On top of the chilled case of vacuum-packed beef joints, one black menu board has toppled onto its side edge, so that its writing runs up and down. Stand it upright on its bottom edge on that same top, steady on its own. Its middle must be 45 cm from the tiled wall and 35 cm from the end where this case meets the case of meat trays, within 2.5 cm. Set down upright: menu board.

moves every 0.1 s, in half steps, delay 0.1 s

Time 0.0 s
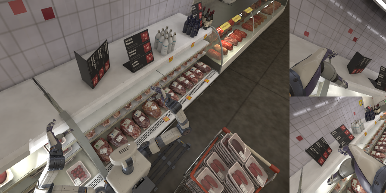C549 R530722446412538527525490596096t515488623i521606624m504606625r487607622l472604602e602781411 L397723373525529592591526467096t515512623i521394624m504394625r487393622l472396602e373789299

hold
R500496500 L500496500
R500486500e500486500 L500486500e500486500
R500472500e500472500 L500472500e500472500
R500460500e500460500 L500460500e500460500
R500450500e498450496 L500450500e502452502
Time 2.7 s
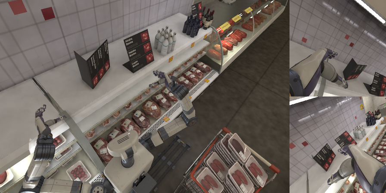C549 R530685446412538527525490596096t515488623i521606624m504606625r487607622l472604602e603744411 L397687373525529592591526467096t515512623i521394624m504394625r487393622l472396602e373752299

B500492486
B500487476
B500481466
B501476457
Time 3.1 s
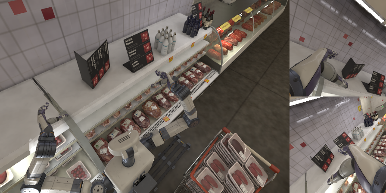C549 R537684446413538531530490595096t515488623i521606624m504606625r487607622l472604602e611744408 L401687380530529591589526463096t515512623i521394624m504394625r487393622l472396602e374752311

B502471449
B504466442
B505461434
B507457428
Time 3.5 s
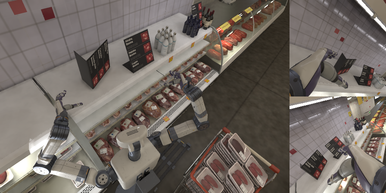C549 R564685450419538544544490589096t515488623i521606624m504606625r487607622l472604602e632744400 L419687405543529585582526450096t515512623i521394624m504394625r487393622l472396602e382752342

B511455424
B515452419
B517450416
B520450413
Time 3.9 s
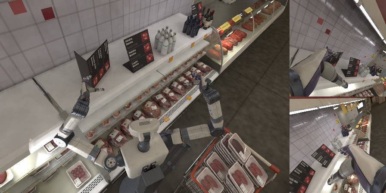C549 R601685451430538561562490578096t515488623i521606624m504606625r487607622l472604602e656744388 L450687439561529574569526433096t515512623i521394624m504394625r487393622l472396602e400752387

B524451413
B527453415
B529455416
B531459418
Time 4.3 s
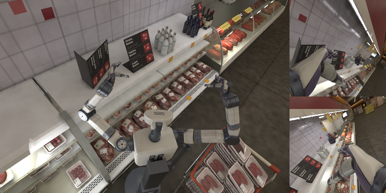C549 R639685447447538576579491560096t515488623i521606624m504606625r487607622l472604602e676744372 L490687473577529556550526418096t515512623i521394624m504394625r487393622l472396602e428752435

B532464421
B531468425
B529472431
B528476437
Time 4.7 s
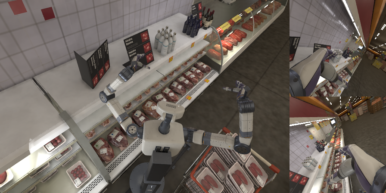C549 R667685439465538586591491541096t515488623i521606624m504606625r487607622l472604602e686744358 L527687497588529538531526408096t515512623i521394624m504394625r487393622l472396602e457752473

B526481445
B522485453
B518488462
B514491470
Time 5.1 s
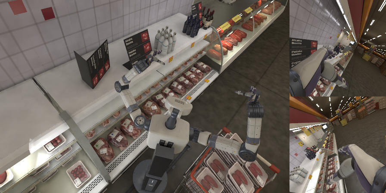C549 R684685430479538590596491527096t515488623i521606624m504606625r487607622l472604602e689744349 L554687510593529524517526405096t515512623i521394624m504394625r487393622l472396602e479752495

B510495479
B505498489
hold
hold
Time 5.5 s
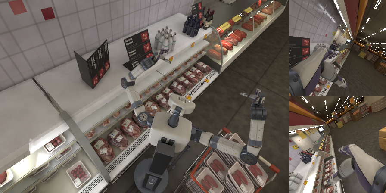C549 R688685427484538591597491521096t515488623i521606624m504606625r487607622l472604602e689744347 L563687513594529519512526404096t515512623i521394624m504394625r487393622l472396602e485752500

hold
hold
hold
L500502504t500499500i500501500m500501500r500501500l500501500
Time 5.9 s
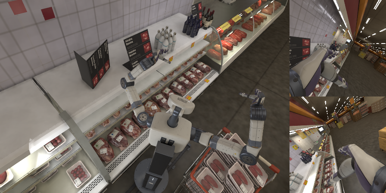C549 R687685427484538591597490522096t515488623i521606624m504606625r487607622l472604602e689744347 L562686512594529520512526404096t515512623i521394624m504394625r487393622l472396602e485752500

L479504509500496502500t500489501i500512501m500512500r500512500l500509505
L455506515498490504500t500488501i500514501r500512500l500508504
L424508525496484506500t500486501i500513500m500512500r500512500
L406512532496478508500t500487500i500512500m500512500r500512500l501511503
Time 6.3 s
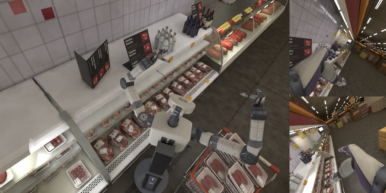C549 R688685427484538591597491522096t515488623i521606624m504606625r487607622l472604602e689744347 L557688515592531523516525405080t515501624i521407625m504405625r487404622l472404607e481754498

L397514538495476510500t500488500i500512500m500512500r500512500l500513502
L397514540495476510500t500488500i500512500m500512500r500512500l500512501
L399514538495476510500t500489500i500512500m500512500r500512500l500508499
L401514538495476512500t500490500i500505500m500511500r500511500l500507499
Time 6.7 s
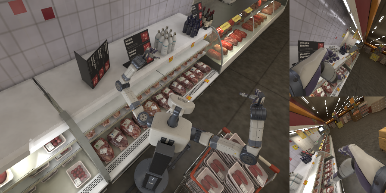C549 R687685427484538591597490522096t515488623i521606624m504606625r487607622l472604602e689744347 L536690523586537536529524407051t515486625i521422625m504419625r488419622l473420610e471756493

L399514538495474512500t500497500i500505500m500505500r500505500l500503500
L399514538495474510500t500498500m500503500r500503500l500503500e464506470
L399514538495474510500i500501500e466506470
L401514540493474510500t500491498i500504499m500504499e472506474
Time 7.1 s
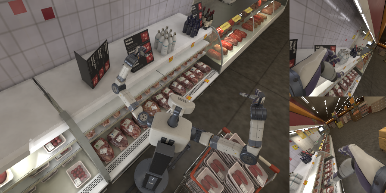C549 R688685427484538591597490522096t515488623i521606624m504606625r487607622l472604602e689744347 L516694531575544549543523413037t515480625i521428625m504427625r488427622l473425609e464758487

L401514538493474512500t500496500i500502500m500501500
L401514540495474512500t501491498i500505499m500503499
L403514540495474512500t500503501i500498501m500499501
L403514540495474510500m500499500
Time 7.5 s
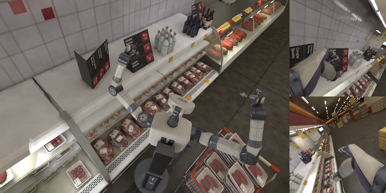C549 R687685427484538591597490522096t515488623i521606624m504606625r487607622l472604602e689744347 L495697539562552559556524420026t516473623i521432625m504430625r488428622l473426609e460759483

L401514538495472510500
L401514538495472512500i500499500
L401514538493472512500
L401516540493470512500e493496490
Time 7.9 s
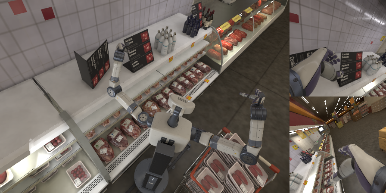C549 R687685427484538591597490522096t515488623i521606624m504606625r487607622l472604602e689744347 L475700548546558567568525431034t515477625i521429626m504429625r488428622l473426609e458759481

L403516542495470512500e493496490
L405514540495470512500
L403514540495470512500
L403514540495470512500
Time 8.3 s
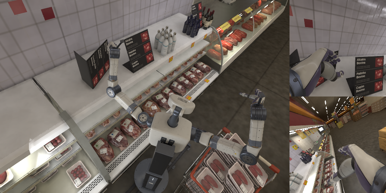C549 R687685427484538591597490522096t515488623i521606624m504606625r487607622l472604602e689744347 L454703556528564572578528444034t515478625i521429626m504429625r488428622l473426609e458758480

L403514542495470514500
L403514542493468514500
L405514542493466514500
L407514542495466514500
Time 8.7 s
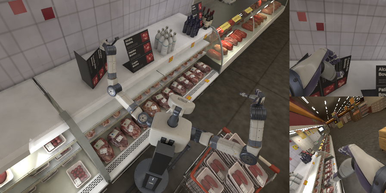C549 R687685427484538591597490522096t515488623i521606624m504606625r487607622l472604602e689744347 L434706564507569572585533460034t515478625i521429626m504429625r488428622l473426609e461755482

L415512539495470514500
L428510534497474510500
L446508527498480508500
L461504520500486506500
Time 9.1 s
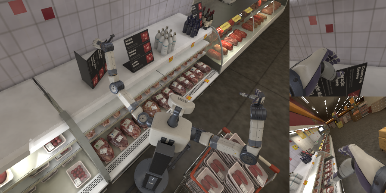C549 R687685427484538591597490522096t515488623i521606624m504606625r487607622l472604602e689744347 L417709571488572569589538475034t515478625i521429626m504429625r488428622l473426609e466749485

L481502511500492504500
L494500504
hold
hold
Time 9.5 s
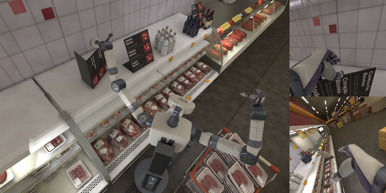C549 R687685427484538591597490522096t515488623i521606624m504606625r487607622l472604602e689744347 L413709573483572568589540479034t515478625i521429626m504429625r488428622l473426609e467748486

hold
L504518496498502496500t500494500i500506500m500504500r500505500l500505500e483514491
L506538494497506492500
L502556494495508490500i500506500m500504500r500505500l500505500
L500560496495508490500t500495500i500506500m500505500r500505500l500505500
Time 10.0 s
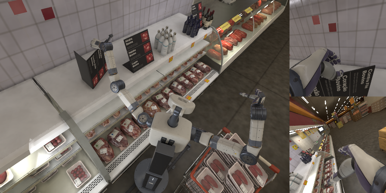C549 R688685427484538591597490522096t515488623i521606624m504606625r487607622l472604602e689744347 L414714572487573567590537477025t515473625i521434626m504432625r488432622l473430609e463753484

L500554498495506492500t500496500i500506500r500505500l500505500
L500542500496506494500t500496500i500506500m500505500r500505500l500505500
L502530500t500495500i500507500m500505500r500505500l500505500
L500520498498502496500t500495500i500506500m500505500r500505500l500505500
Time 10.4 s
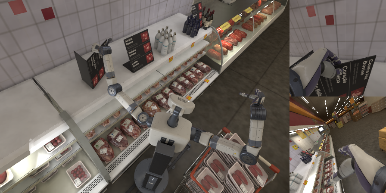C549 R687685427484538591597490522096t515488623i521606624m504606625r487607622l472604602e689744347 L414724572493576565591532472014t515468625i521441626m504438625r488438622l473436609e459759482

Lt500495500i500507500m500505500r500505500l500505500
Lt500495500i500506499m500505500r500506500l500505500
L500500500t500495500i500502499m500505500r500506500l500505500
Lt500499499m500505500r500505500l500505500
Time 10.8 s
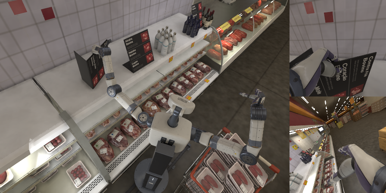C549 R687685427484538591597490522096t515488623i521606624m504606625r487607622l472604602e689744347 L414726572495576565591530472004t515464625i521446626m504444625r487445622l472442609e458760482

Lt499498499i500502499m500503500r500504500l500505500
Lt501486495i499511497m500501499r500505500l500506500
Lt502474490i498517494m500504497
Lt504466484i498521491m500506496
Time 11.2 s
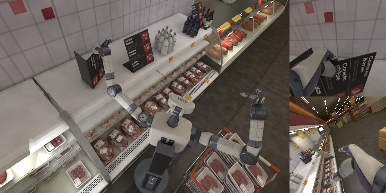C549 R687685427484538591597490522096t515488623i521606624m504606625r487607622l472604602e689744347 L414726572495576565591530472000t515462625i521446626m504447625r487450622l472449610e458760482

Lr501506497l501502499
L500500500i500521490m501506497
Li499521490
L500494500502500498500
L500482500506502494500
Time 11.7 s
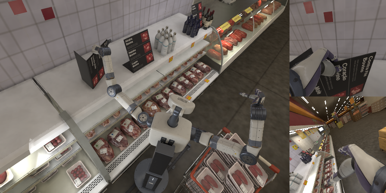C549 R687685427484538591597490522096t515488623i521606624m504606625r487607622l472604602e689744347 L414726572496576565591530471000t516461625i521447626m505448624r487451622l472450609e459760482

L500464500513504489500
L502446498521506481500
L502440494524508475500
L502444494526508476500
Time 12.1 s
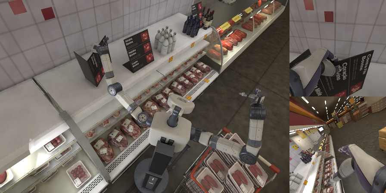C549 R687685428484538591597490522096t515488623i521606624m504606625r487607622l472604602e689744347 L414718573508568573593521470000t516461625i521447626m505448624r487452622l473451609e461754483

L502456496526508476500
L500470498526508476500
L498482498522508475500
L496490498517506481500
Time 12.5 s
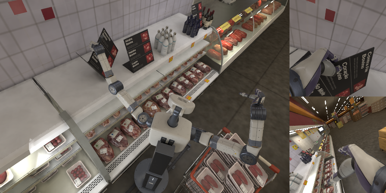C549 R687685427484538591597490522096t515488623i521606624m504606625r487607622l472604602e689744347 L414711573523552582594510467000t516461625i521447626m505449624r487452622l473452609e462751482

L498492496513504487500
Lt502468484m500504498
hold
hold
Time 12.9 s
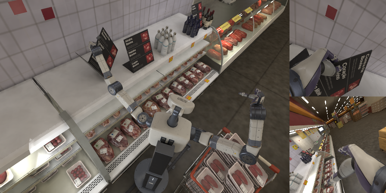C549 R687685427484538591597490522096t515488623i521606624m504606625r487607622l472604602e689744347 L414711573527546584594506466000t516461625i521447626m504449624r487453621l473452609e461752481

hold
hold
hold
L502494494
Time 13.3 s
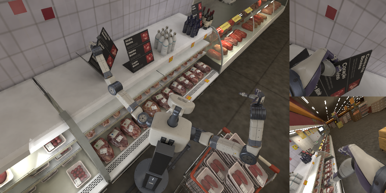C549 R687685428484538591597490522096t515488623i521606624m504606625r487607622l472604602e689744347 L414711573527546584594506466000t516461625i521447626m504449624r487453621l473452609e461752481

L504494492
L504494492502500500500
hold
hold
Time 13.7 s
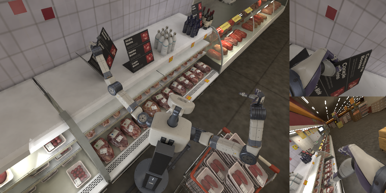C549 R687685427484538591597490522096t515488623i521606624m504606625r487607622l472604602e689744347 L414711573527546585594507466000t516461625i521447626m504449624r487453621l473452609e461753481

hold
L505502508500502498500
L511510519498506498500m500503499
L507516514500504498500
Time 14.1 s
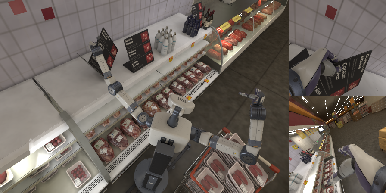C549 R687685427484538591597490522096t515488623i521606624m504606625r487607622l472604602e689744347 L415712575529546584593505465000t516461625i521447626m504449624r487453621l473452609e462752482

L500514498502502498500
L483508477506498494500
L469504458511498491500
L446508437517496485500
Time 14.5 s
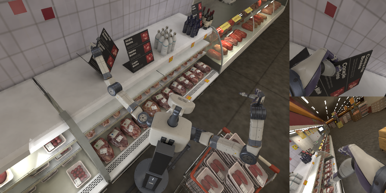C549 R688685428484538591597490522096t515488623i521606624m504606625r487607622l472604602e689744347 L412714572531542586594504465000t516461625i521447626m504449624r487452621l473452609e458757480

L429514419521496479500e445552445
L419522413524496475500
L419530413526496474500
L425536417526496476500
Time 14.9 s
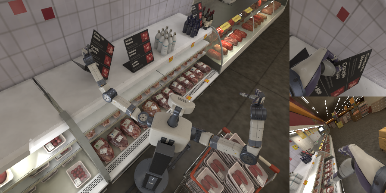C549 R687685427484538591597490522096t515488623i521606624m504606625r487607622l472604602e690744347 L398717556533523592594494467000t516460624i521447626m504449624r487453621l473452609e447768469

L427540417524494475500
L429546421524496475500
L429552423524496475500e462530373
L429560423524496475500e473528384
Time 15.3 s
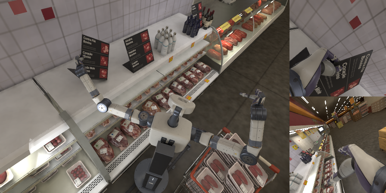C549 R688685427484538591597490522096t515488623i521606624m504606625r487607622l472604602e690744347 L383724540532502595594484469000t516460624i521447626m504448624r487452622l473452609e438776446

Re500500500 L432564426524496473500e486536407
L436572428524496473500
L444576434524496473500t501468484i498522489r502506497
L446584439524496473500
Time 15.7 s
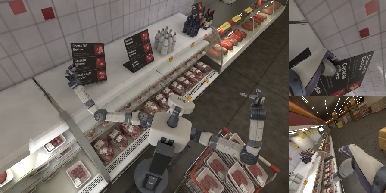C549 R687685427484538591597490522096t515488623i521606624m504606625r487607622l472604602e690744347 L370738526527480594591472468000t516460624i521447626m504448625r487452622l472451609e437784430

L451584445522496473500
L457580453519498477500
L466570462517498479500
L478554473513498483500
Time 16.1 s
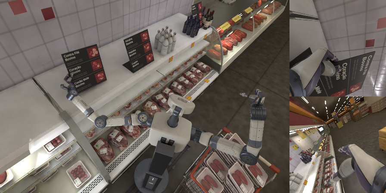C549 R687685427484538591597490522096t515488623i521606624m504606625r487607622l472604602e690744347 L361753516521463590586463465000t515460624i521447626m504448625r488451622l472451609e438795424

L483544479509498487500
L491530485507500490500
L495520490504500494500i498522490m500503498r501506497l502502499
L498510496502500496500
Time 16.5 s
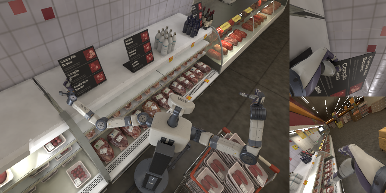C549 R687685427484538591597490522096t515488623i521606624m504606625r487607622l472604602e690744347 L358761512518456588584459463000t515460624i521447626m504448625r488451622l472450609e439800424

hold
hold
L502496500498498498500
hold
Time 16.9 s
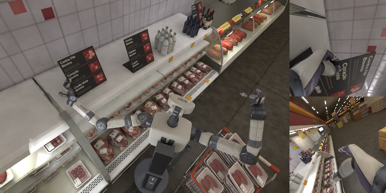C549 R687685427484538591597490522096t515488623i521606624m504606625r487607622l472604602e690744347 L357761512517456588583459463000t516461624i522447626m504448624r488451622l473450609e439801424

hold
L500498500
L500502500500500500500t500483494i498511496m500501500r501503498l501501500
L500504500t501500500i500501500m500501500r500501500l501500500
L500504500t500502500i500498500m500498500r500498500l500498500
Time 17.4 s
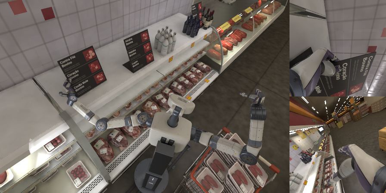C549 R687685427484538591597490522096t515488623i521606624m504606625r487607622l472604602e690744347 L357762512517456588583459463000t516461625i522446627m504447625r488450622l473450609e439801424

L500502498t500504500i501493501m500496500r500496500l500497500
L498500496t499509499i500489499m500489500r500486500l499485500
L495500492t499522498i501476496m500483500r500475501l500479500
L485498481t499528499i499471496m500472501r500473500l500470500
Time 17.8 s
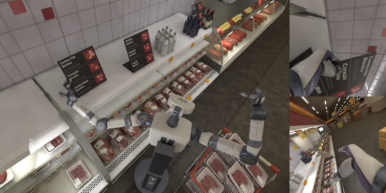C549 R687685427484538591597490522096t515488623i521606624m504606625r487607622l472604602e690744347 L357762511517456588583459463014t515468625i523439627m504440625r488441622l472441609e439801424

L472496468t500520500i499479499l500481501
L463492452i498491501r500490499l501488500
L462484438r500494499l500495499
L475476424l500496499
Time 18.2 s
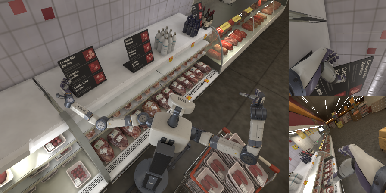C549 R687685427484538591597490522096t515488623i521606624m504606625r487607622l472604602e690744347 L351761504517456588583458463063t515492624i521414625m504415626r488417622l473416610e438797425

L497470414
L524464405r500499500l500498500
L546460405
L561460414
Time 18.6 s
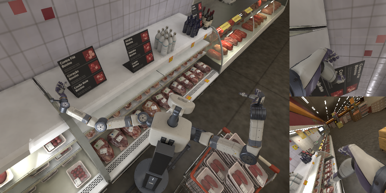C549 R687685427484538591597490522096t515488623i521606624m504606625r487607622l472604602e690744347 L352755487516456588583458464063t515492624i521414626m504415626r488414621l472412609e440798412

L567466424
L562472442
L549480459
L530488476
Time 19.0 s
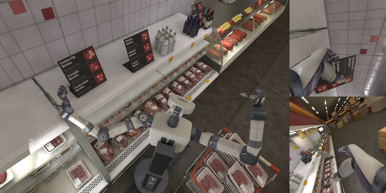C549 R688685427484538591597490521096t515488623i521606624m504606625r487607622l472604602e690744347 L364748473516456588583458464063t515492624i521414626m504415626r488414622l473412609e446802397

L513496489
hold
hold
hold
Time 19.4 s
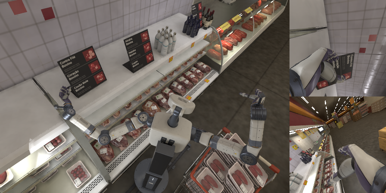C549 R687685427484538591597490522096t515488623i521606624m504606625r487607622l472604602e690744347 L367747470516456588583458464063t515492624i521414626m504415626r488414622l473412609e447803395

hold
hold
L500500502
hold
